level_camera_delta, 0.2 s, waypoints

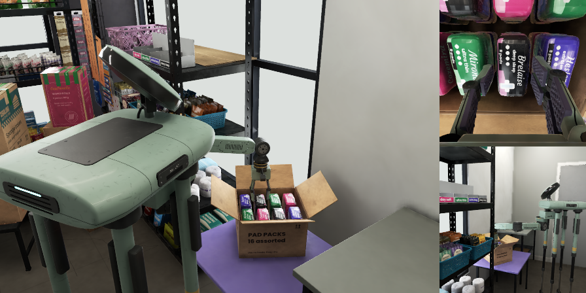R 170 889 1454, 0 100 -6, -100 0 -3, 56. Base. Camera 1641, -1 40 92, 100 2 0

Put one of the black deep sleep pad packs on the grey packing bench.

R500530500500501500500 B500500500
